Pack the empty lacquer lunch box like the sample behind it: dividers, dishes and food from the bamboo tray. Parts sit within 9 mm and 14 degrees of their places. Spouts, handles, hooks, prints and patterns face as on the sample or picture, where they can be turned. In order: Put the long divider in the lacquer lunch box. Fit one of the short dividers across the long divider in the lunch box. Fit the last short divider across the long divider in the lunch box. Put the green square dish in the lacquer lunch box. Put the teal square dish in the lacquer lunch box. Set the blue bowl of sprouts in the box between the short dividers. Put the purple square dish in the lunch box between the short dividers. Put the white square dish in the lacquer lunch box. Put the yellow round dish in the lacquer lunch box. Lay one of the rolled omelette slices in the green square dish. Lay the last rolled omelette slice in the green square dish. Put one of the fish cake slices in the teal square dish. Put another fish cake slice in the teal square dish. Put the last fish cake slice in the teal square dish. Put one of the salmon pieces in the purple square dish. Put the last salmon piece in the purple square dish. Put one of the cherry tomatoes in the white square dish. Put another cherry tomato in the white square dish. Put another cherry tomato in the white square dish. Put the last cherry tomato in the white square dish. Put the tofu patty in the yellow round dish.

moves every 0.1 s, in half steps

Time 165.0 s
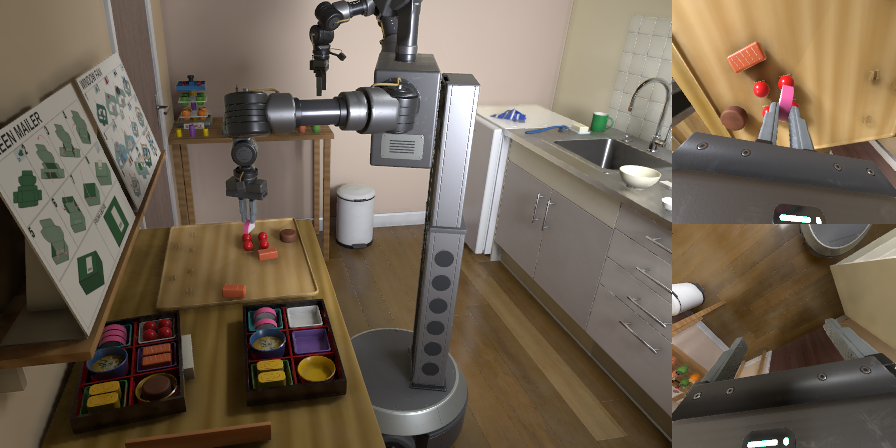C526 R487606768500600500489500401110e547521780 L439667591500600500404500529016e452573537

L528498388498540500500
L530498388498540500500e558486408
L528498388500540500500
L528498390500540500500
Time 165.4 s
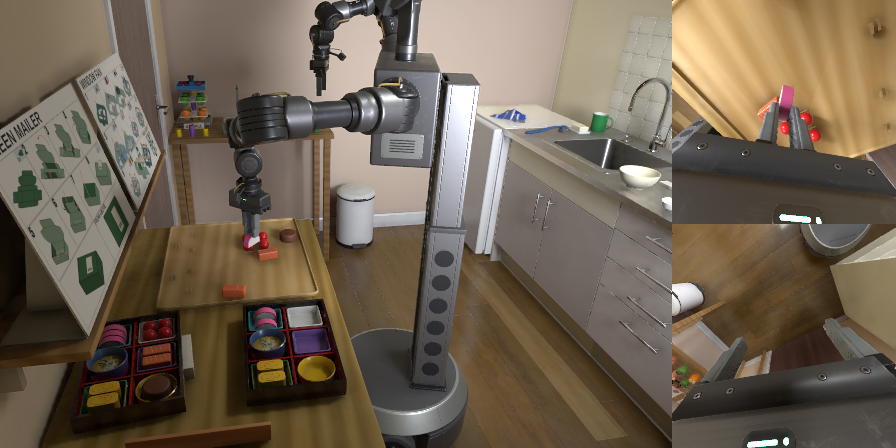C526 R487606768500600500489500401110e547521780 L444666569499600500416499554016e464571517

L528500388500540498500
L528500390498540498500
L528500388498540500500
L528500390500540500500
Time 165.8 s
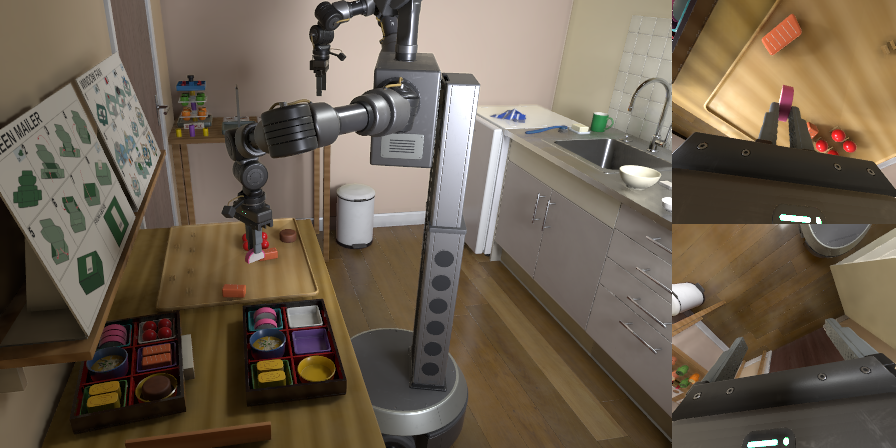C526 R487606768500600500489500401110e547521780 L450666546500600500434500575016e480572501

L528502388500542500500
L528502388500542500500
L528502388498542500500
L528502390498540500500
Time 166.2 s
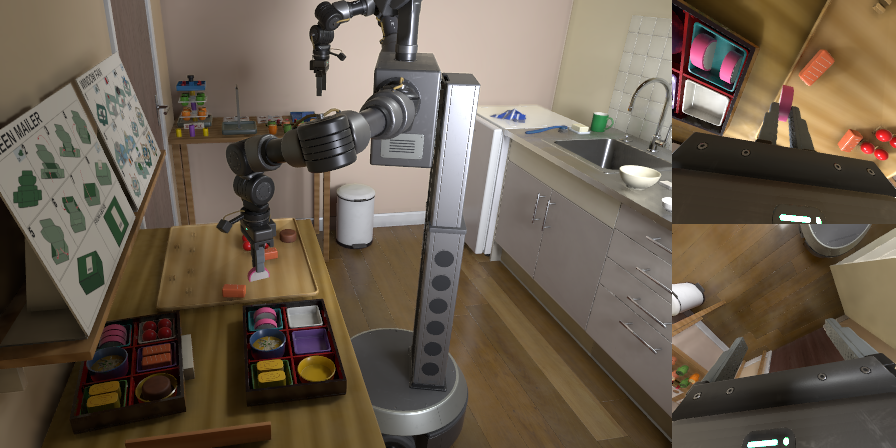C526 R487606768500600500489500401110e547521780 L455667523500600500458500591016e499575489

L528502392500538500500
L525502398500532500500
L522502410500522500500
L517502431498514500500
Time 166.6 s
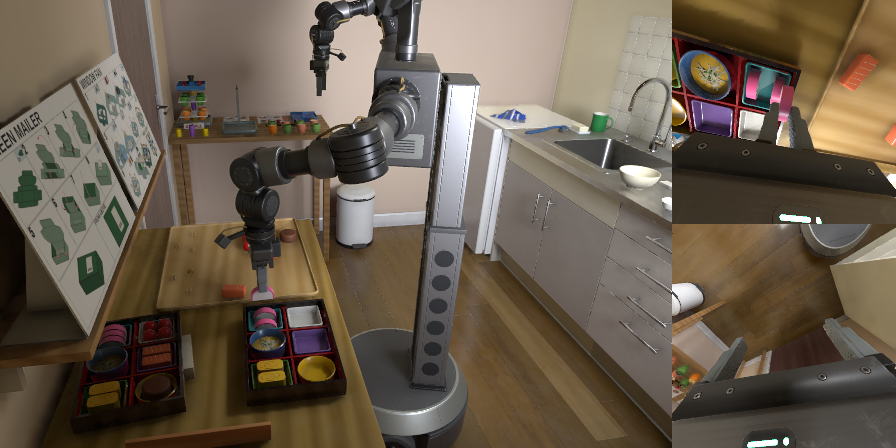C526 R487606768500600500489500401110e547521780 L460667503500600501479499598016e513577483

L513502453
L506500477
hold
hold
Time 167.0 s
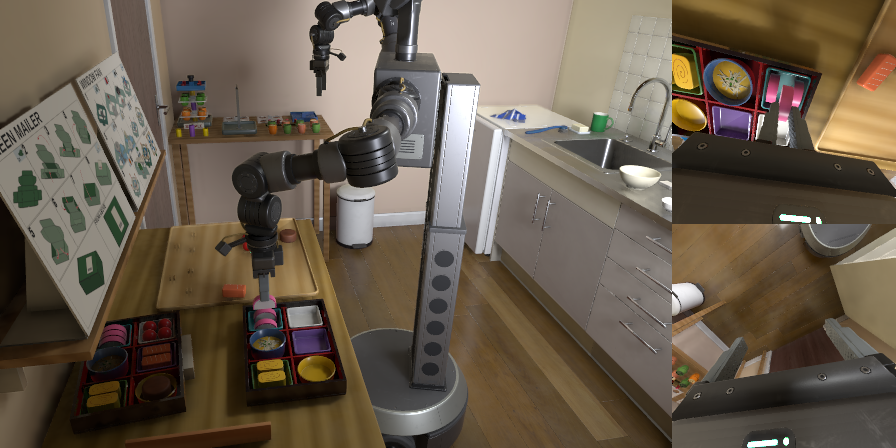C526 R487606768500600500489500401110e547521780 L462668496500600500482500598016e517578483

hold
hold
L498516500
L498532500
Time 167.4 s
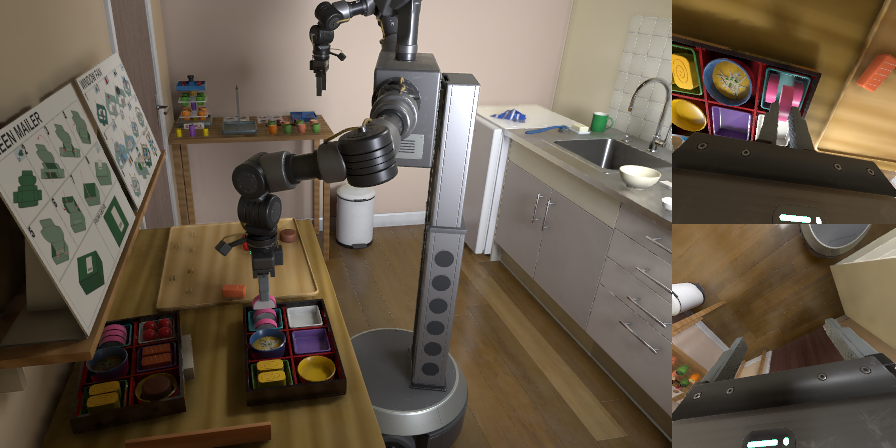C526 R487606768500600500489500401110e547521780 L462668496500600500482500598016e516578483

L500542500
L500542500
L500536498
L502526500
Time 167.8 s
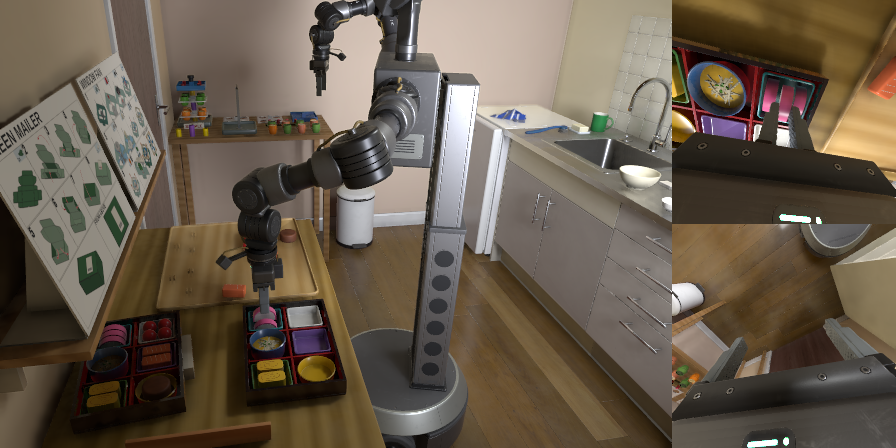C526 R487606768500600500489500401110e547521780 L462677496500600500482500598016e513579483

L502516500
L500512500
hold
L498502502500500500504
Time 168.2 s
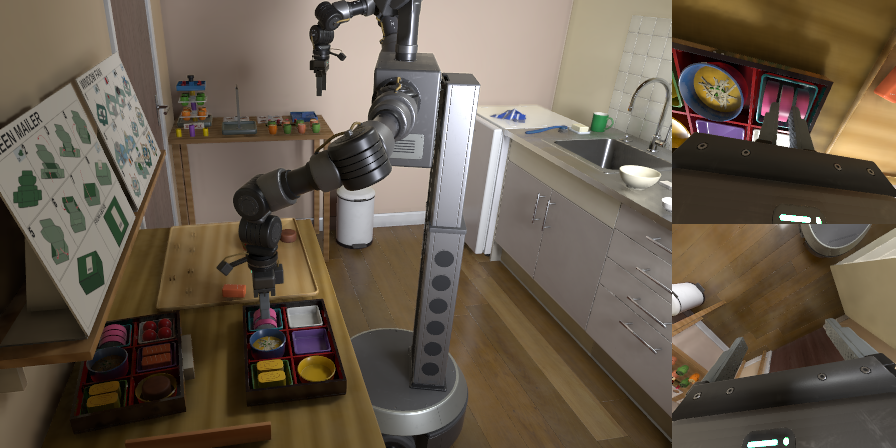C526 R487606768500600500489500401110e547521780 L462680496500600500482500598016e512580484

hold
L500500500
hold
hold
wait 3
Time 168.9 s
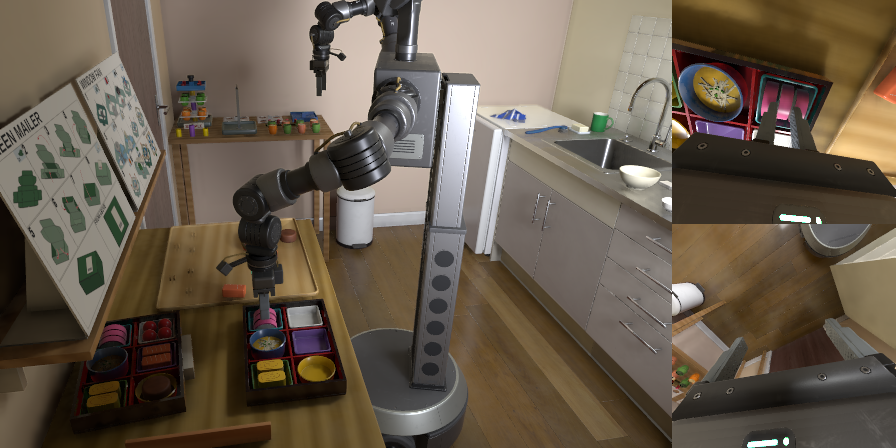C526 R487606768500600500489500401110e547521780 L462680496500600500482500598020e512580484

L498484506
L491468515
L472466536500506502500
L454474561500512500500
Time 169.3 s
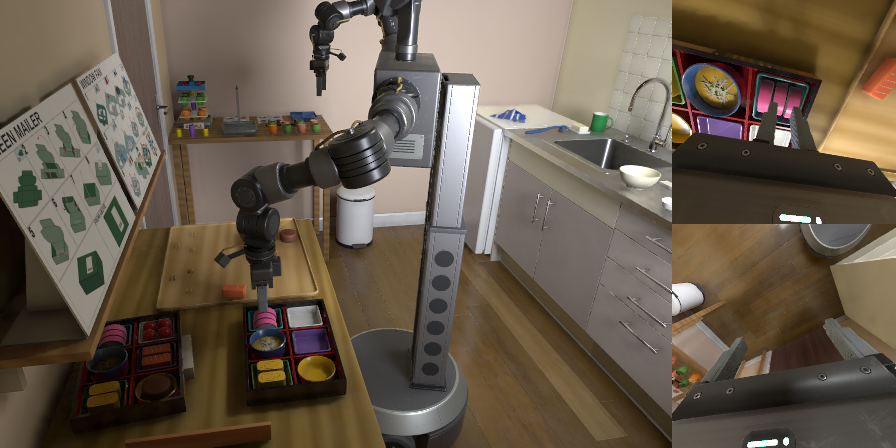C526 R487606768500600500489500401110e547521780 L460676498500600500482500598020e511579484

L443488576500514500500
Re502500500 L440496582500516500517e416486534
L440502582500516500500
L441500578500516500500
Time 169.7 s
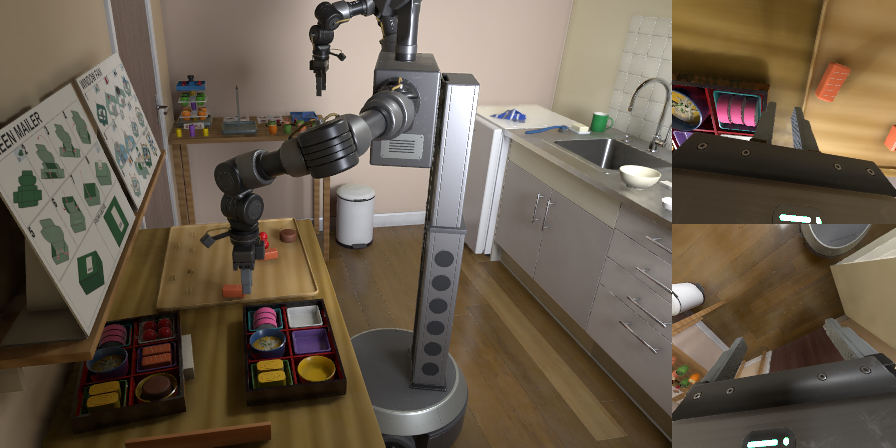C526 R487606768500600500489500401110e547521780 L449674513500600500492500600023e495576490

L451502570502514500500
L456502559502512500500
L467502544500508500500
L478502532500504500500
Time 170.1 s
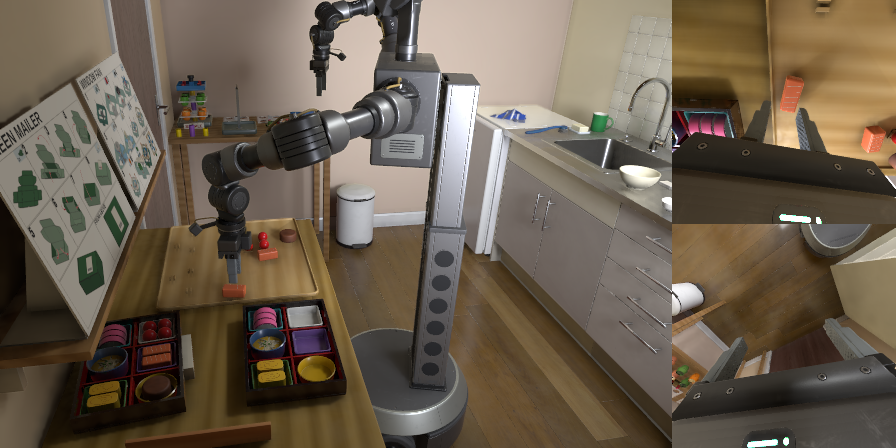C526 R487606768500600500489500401110e547521780 L439674528500600500502500600037e483576498

L491500515
hold
L500498500
hold
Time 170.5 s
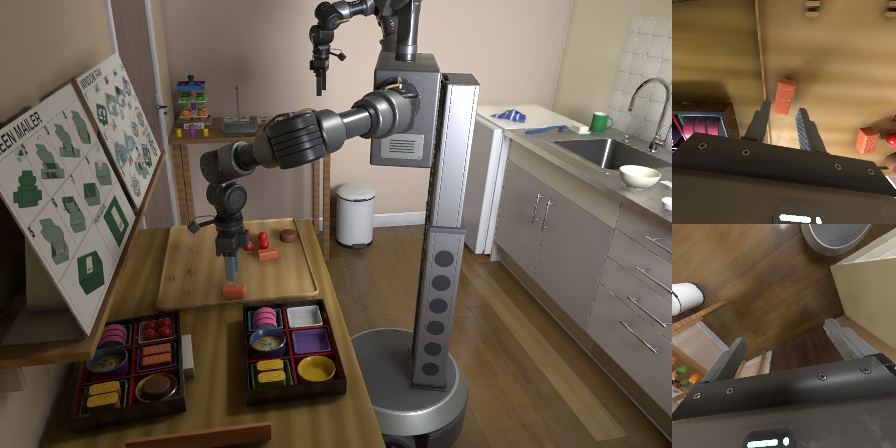C526 R487606768500600500489500401110e547521780 L438674530500600500502500600037e482576499

hold
hold
L500522498
L500540496
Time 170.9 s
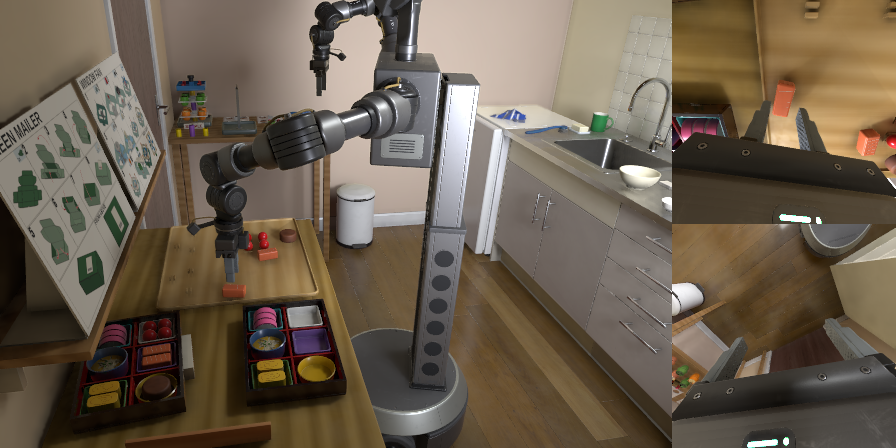C526 R487606768500600500489500401110e547521780 L437677530500600500502500600037e481577499

L500548496
L498538498
L500526500
L502512500
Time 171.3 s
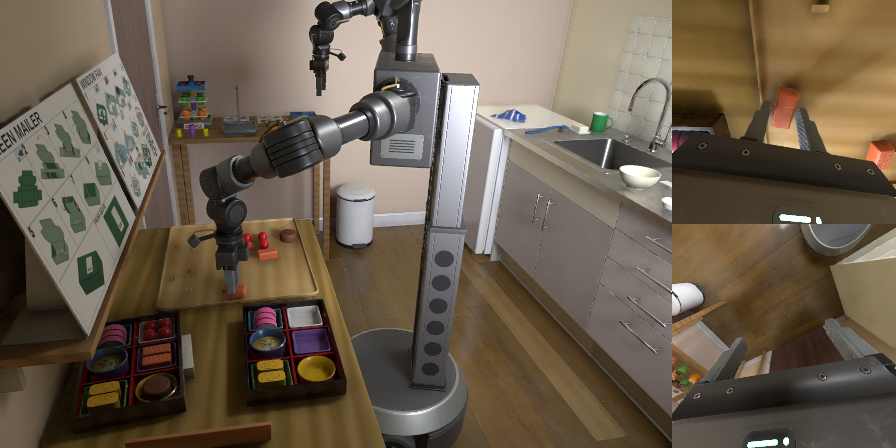C526 R487606768500600500489500401110e547521780 L437684530500600500502500600037e480581501

L502504500
hold
L500500500
L500500500500500500497
L500502500
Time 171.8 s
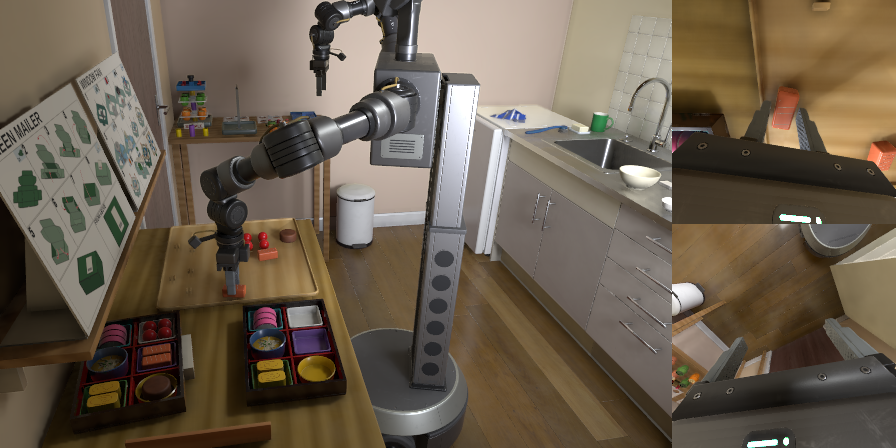C526 R487606768500600500489500401110e547521780 L437684529500600500502500600037e480581501

hold
L500500502500500500496
hold
L500500500500500500497
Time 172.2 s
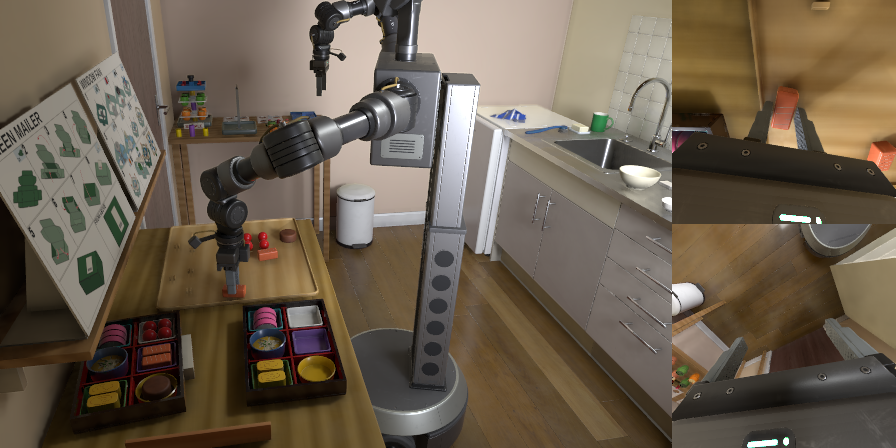C526 R487606768500600500489500401110e547521780 L437684530500600500502500600029e480581501

hold
L500500500500500500497
hold
hold
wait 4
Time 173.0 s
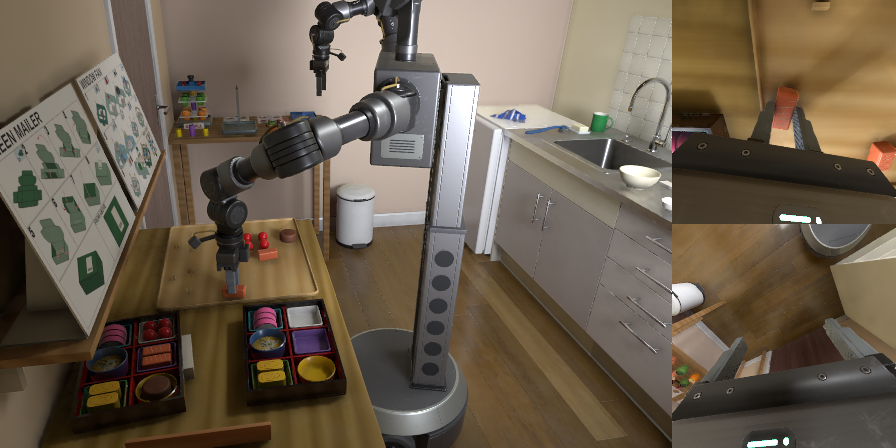C526 R487606768500600500489500401110e547521780 L437684530500600500502500600027e480581501

L502478498
L506454494
L521432478e536462471
L539428459500498500500
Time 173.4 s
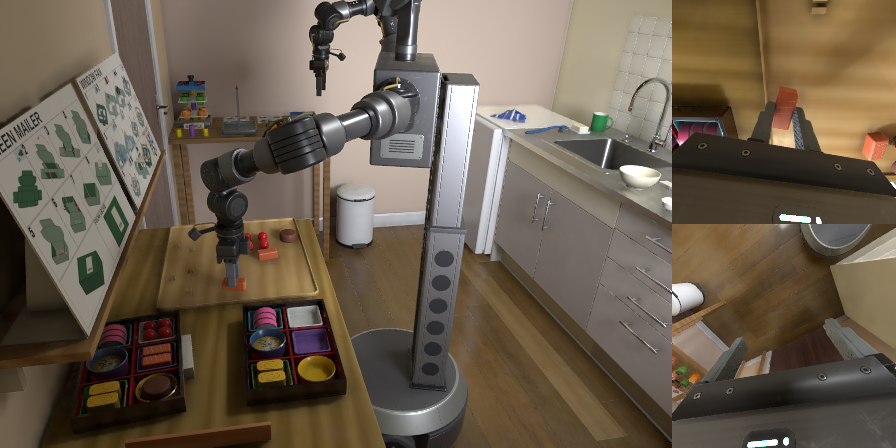C526 R487606768500600500489500401110e547521780 L439676528500600500503500600027e483577498

L560444440500494500500
L571468427500492500500
L578486418500490498500
L578496416500490498500
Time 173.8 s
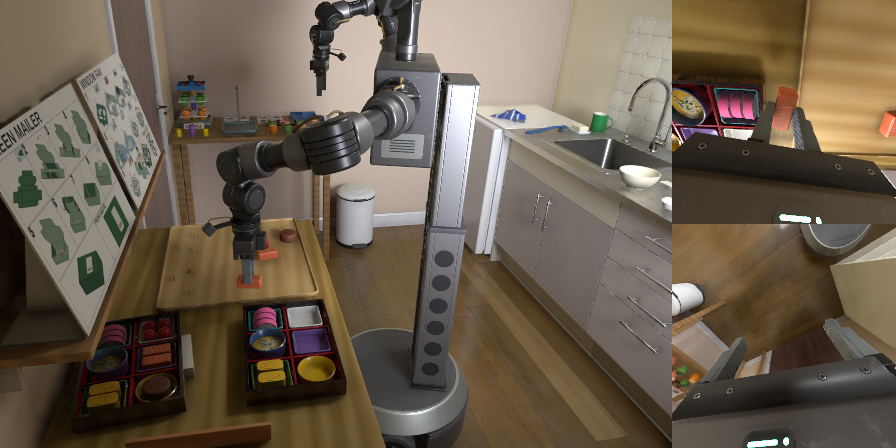C526 R487606768500600500489500401110e547521780 L450668516499600500498500600027e501575488

L576500418500490500500
L578502418500490500500
L577502420500490500500
L578504418500490500500
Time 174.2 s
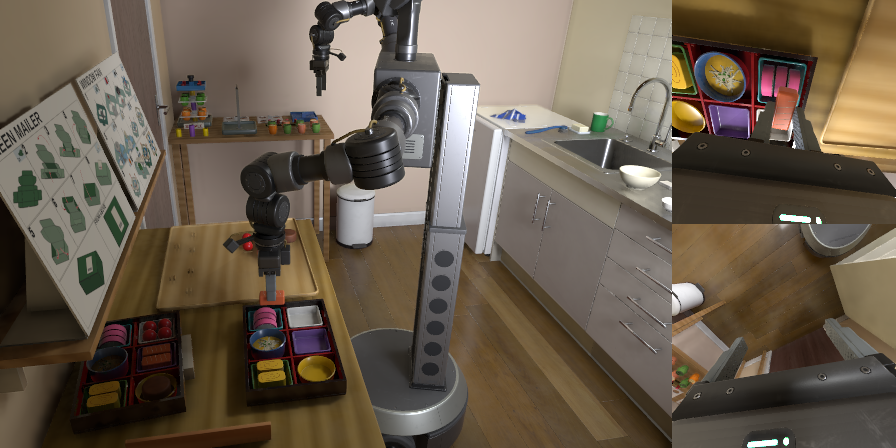C526 R487606768500600500489500401110e547521780 L466668499500600500491499600027e522579481

L577506420500490500500
L577506420498490498500
L571506427498492498500e568494497
L562506435500494500500e554480498
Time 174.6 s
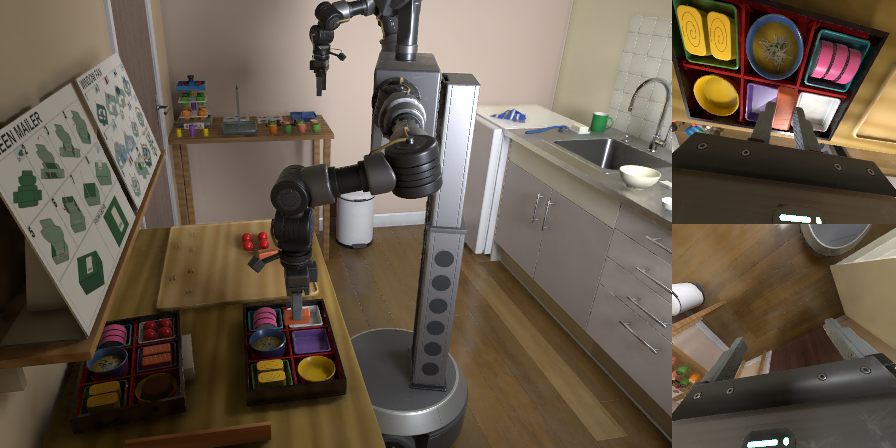C526 R487606768500600500489500401110e547521780 L481669483500600500484500599027e539581480

L547504451500496500500e536476499
L530504466
L513502485
hold
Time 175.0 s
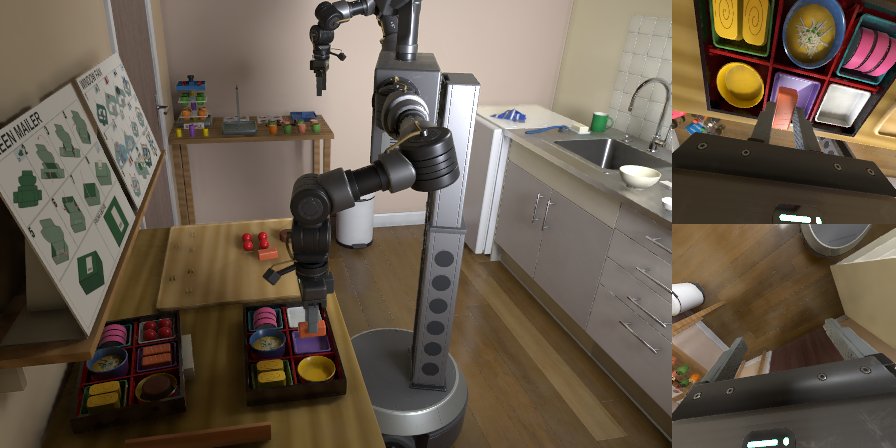C526 R487606768500600500489500401110e547521780 L490670473500600500482500598027e545578480

L500500500
hold
hold
L500514502
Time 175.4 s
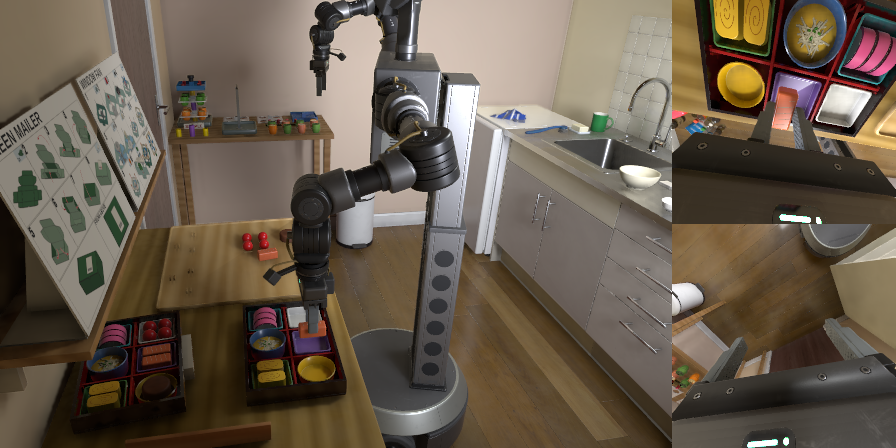C526 R487606768500600500489500401110e547521780 L490671473500600500482500598027e545578480

L502530502500498500500
L502542502
L500544500
L500538500
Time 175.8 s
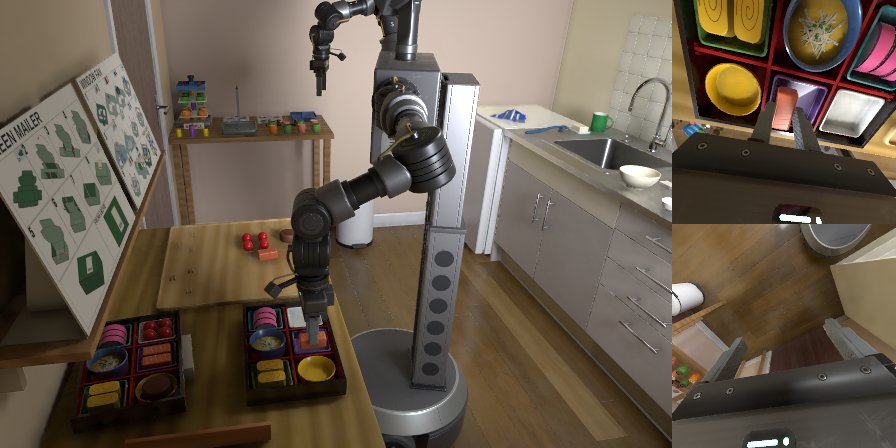C526 R487606768500600500489500401110e547521780 L490678473500600500481500598027e542578480

L500526500
L500516500
L502510500
L500506500
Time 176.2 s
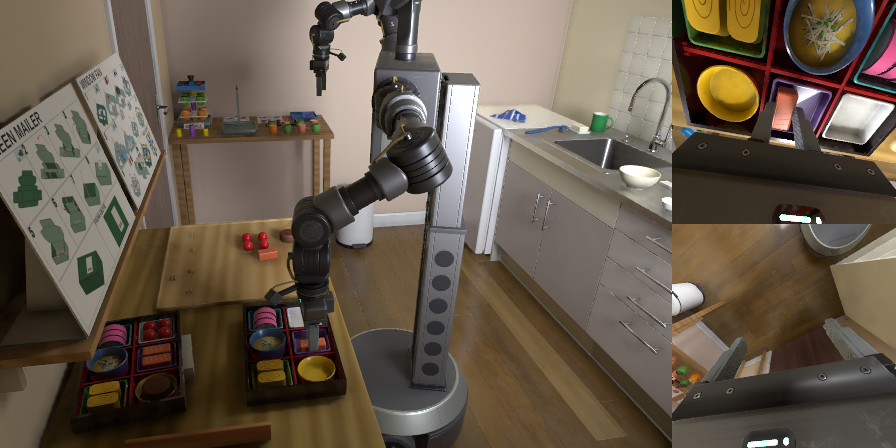C526 R487606768500600500489500401110e547521780 L490682473500600500481500598027e540579480

L500504500500500500504
hold
hold
hold
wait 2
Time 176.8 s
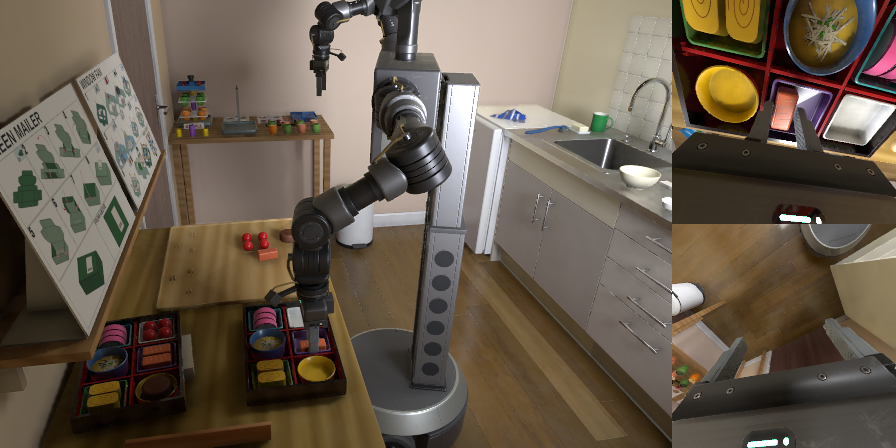C526 R487606768500600500489500401110e547521780 L490683473500600500481500598031e540579480

L500476502
L499454508
L487450541500492500500
L473464574500482500500
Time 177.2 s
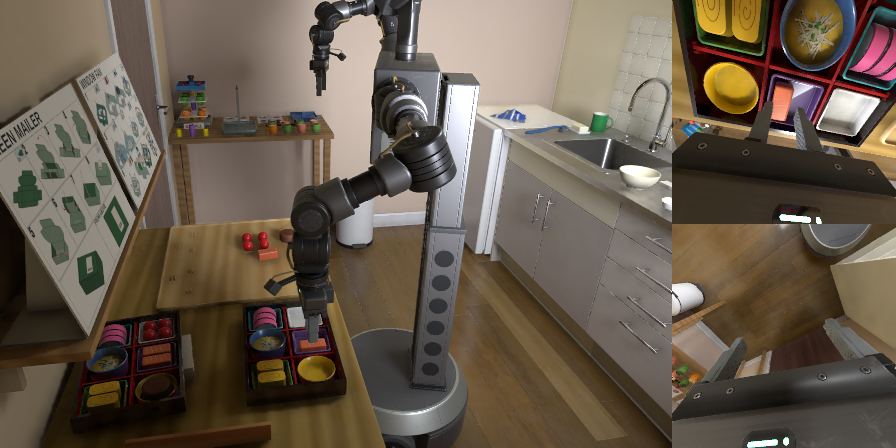C526 R487606767500600500489500401110e546521780 L489676476500600500479500598031e543578480

L468478586500472500500e478506500
L470490582500464500536e470512500
L471496576500460500500
L471496574500460500500
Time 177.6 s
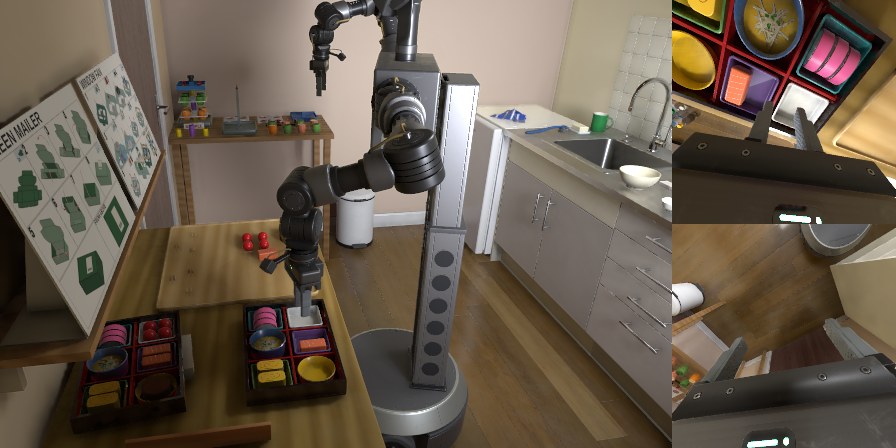C526 R487606768500600500489500401110e547521780 L483673493499600500458500591033e537579480

L475498574502458498500
L473498574502458500500
L473498576500460500500
L471498576500460500500
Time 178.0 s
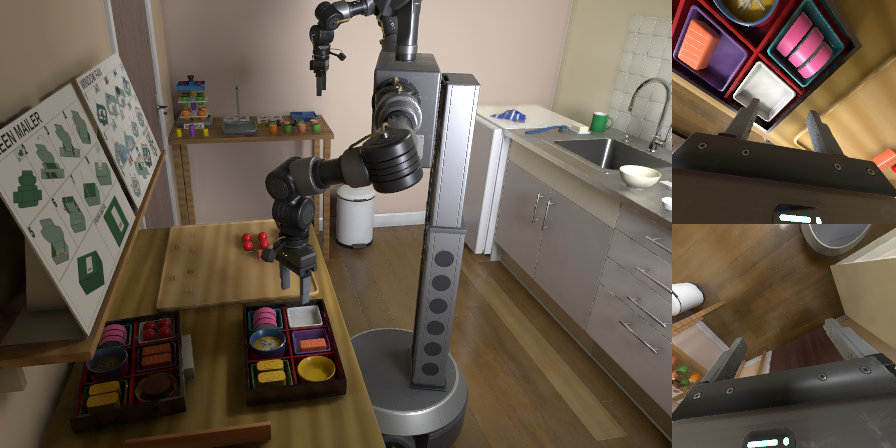C526 R487606768500600500489500401110e547521780 L478672508500600500434500575067e526579481

L471498574500460500500
L473498572502460500500
L475500574502460500500
L473500574500460500500
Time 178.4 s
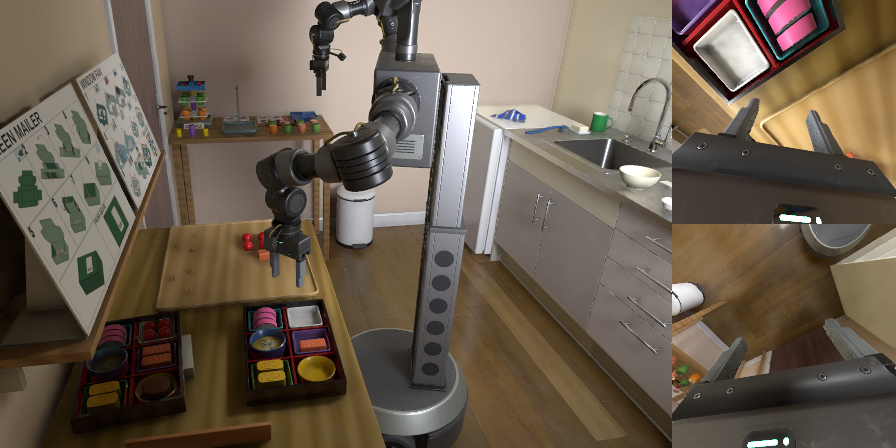C526 R487606768500600500489500401110e547521780 L472672523500600500416500554067e512580484

L473500574500460500500
L473500574500458500500e418502534
L473502574500458500500e418498536
L471500574500460500500
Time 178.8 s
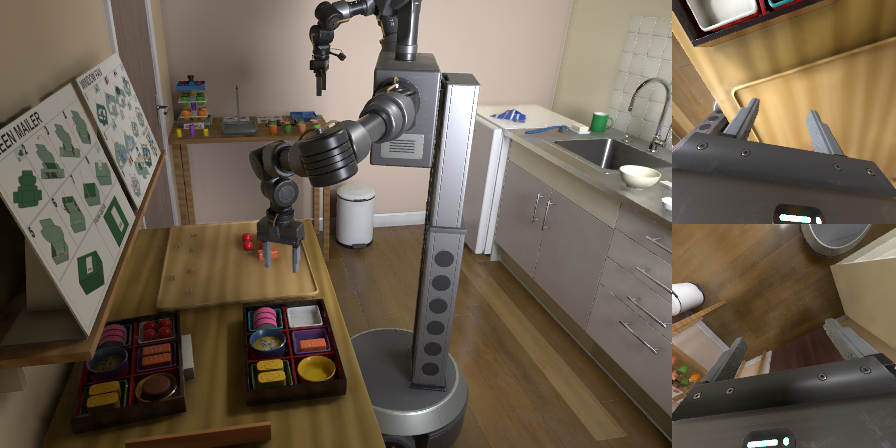C526 R487606768500600500489500401110e547521780 L467672538500600499404500528067e495581491

L473502574502460500500
L473502576502460500500e422500554
L473502574500460500500e420488558
L471500574500460500500
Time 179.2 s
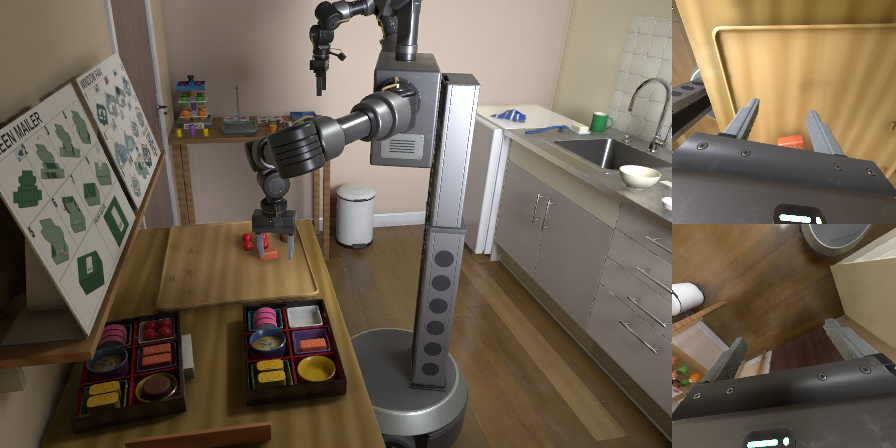C526 R487606768500600500489500401110e547521780 L462673554500600500400500500067e479580501

L473502574500460500500
L473504576500460500500
L473504576500464500500e435492571
L473504576502470500500e437480579
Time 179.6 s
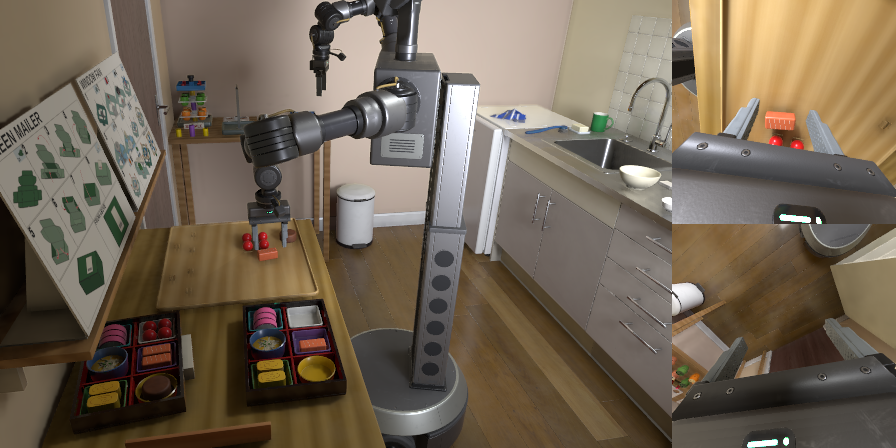C526 R487606768500600500489500401110e547521780 L456674569500600499404500473067e465580515

L476502562500482500500e452486564
L485502545500492500500
L494500523
L498500506
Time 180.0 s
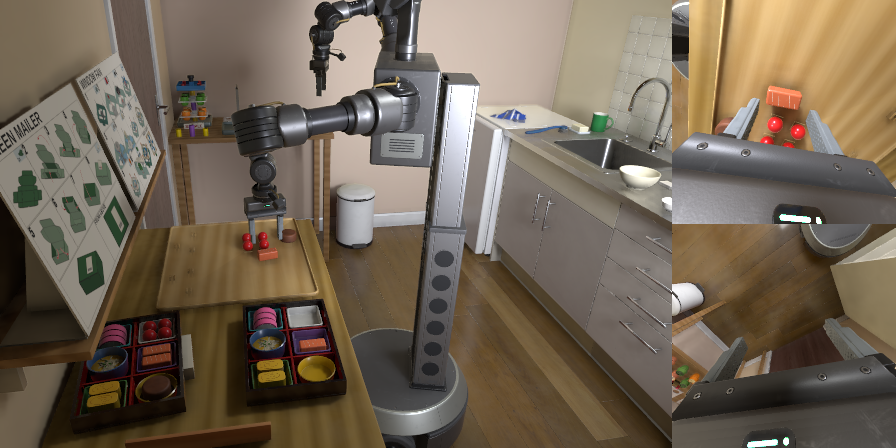C526 R487607768500600500489500401110e547521780 L453674579500600499406500465067e458579525

hold
hold
hold
hold
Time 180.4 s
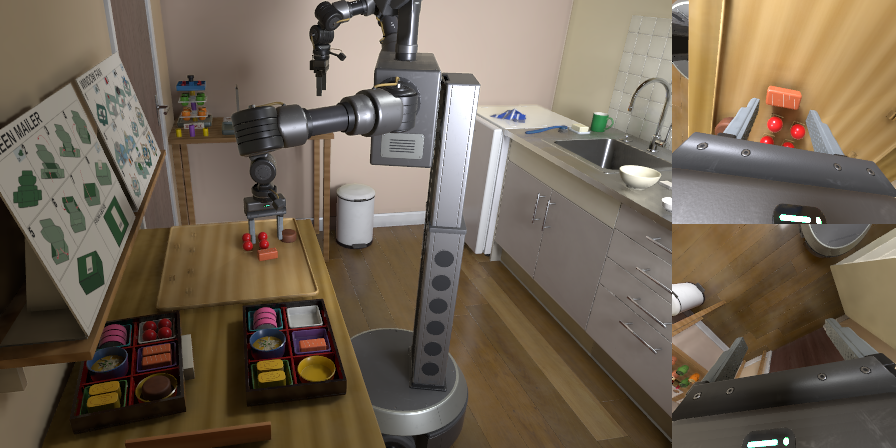C526 R487606768500600500489500401110e547521780 L453674579500600500406500465067e458579525

L500520500500498500500
L502540500500496500500
L502548498
L500538498
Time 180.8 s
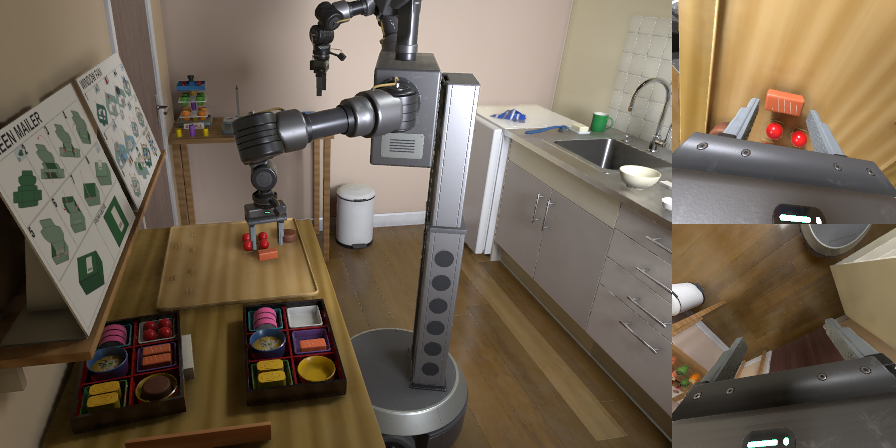C526 R487606768500600500489500401110e547521780 L453680579500600500407500464067e458583526

L500524500
L500514502
hold
L500502500
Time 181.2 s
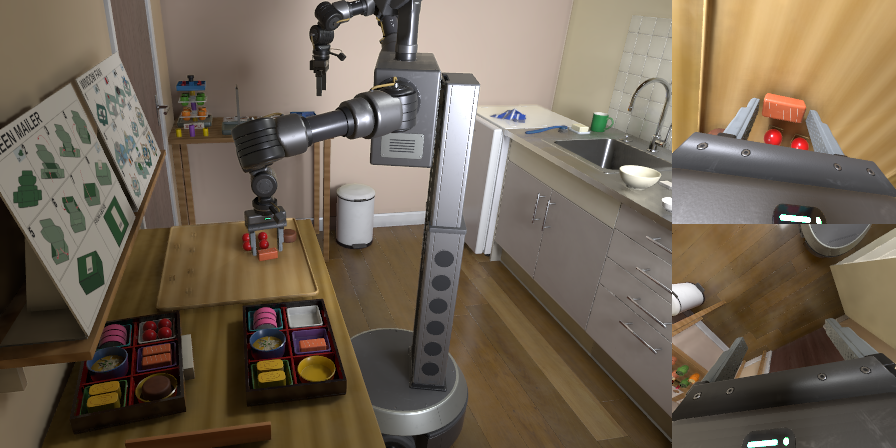C526 R487606768500600500489500401110e547521780 L453684579500600500407500464067e458586526

hold
L502500500500500500497
L500500500500500500496
L500500500
hold
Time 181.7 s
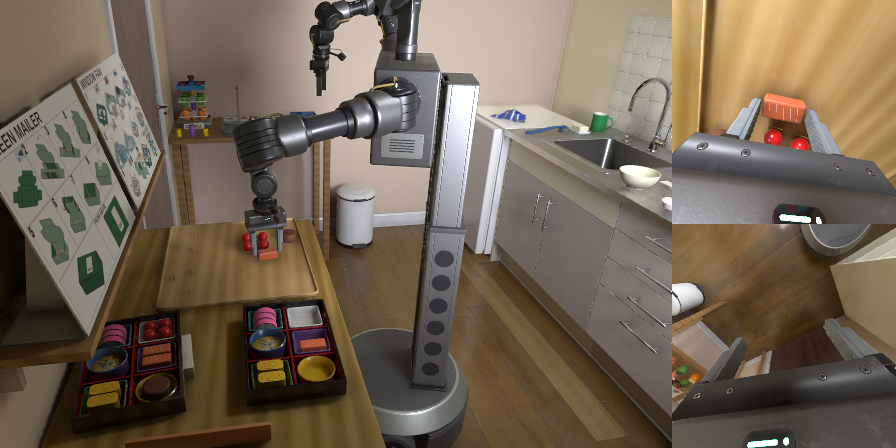C526 R487606768500600500489500401110e547521780 L453684579500600500407500464063e458586526

L500500500500500500497
hold
L500500500500500500497
hold
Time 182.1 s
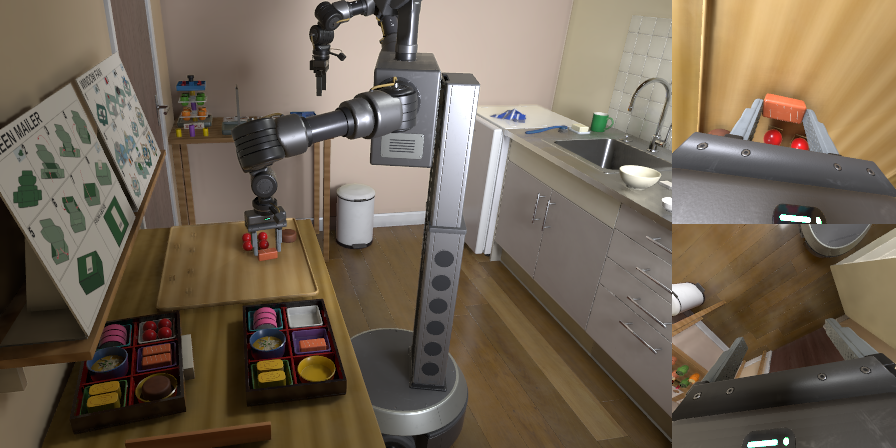C526 R487606768500600500489500401110e547521780 L453684579500600500407500464057e458586526

L502500500500500500497
hold
hold
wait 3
L500478498
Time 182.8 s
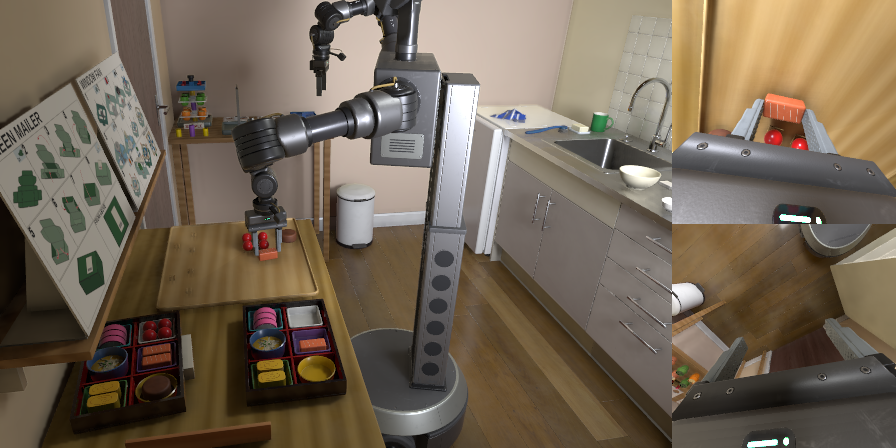C526 R487606768500600500489500401110e547521780 L453684579500600500407500464055e458586526

L501452492
L510432469
Re500500498 L524430442e542446437
L534446415500502500500e564458415
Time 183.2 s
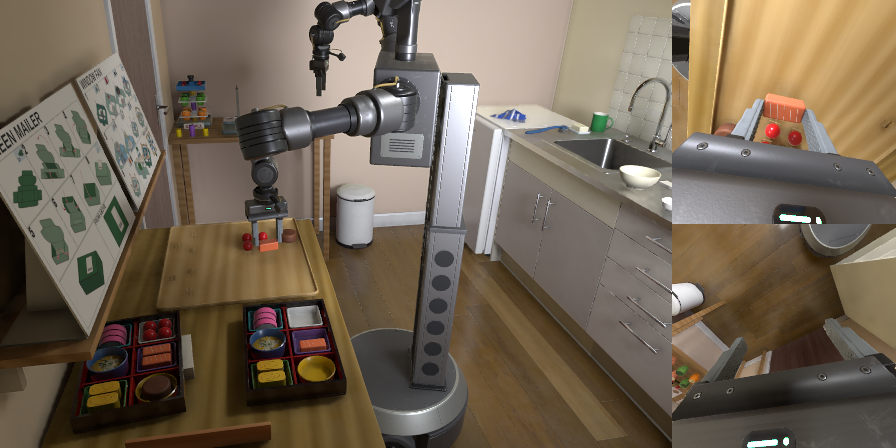C526 R487607768500600500489500401110e547521780 L455673573500600500407500464055e462578519

L539470399500506500500e582476406
L542488391500508500500
L540494391500506500500
L540496391500506498500
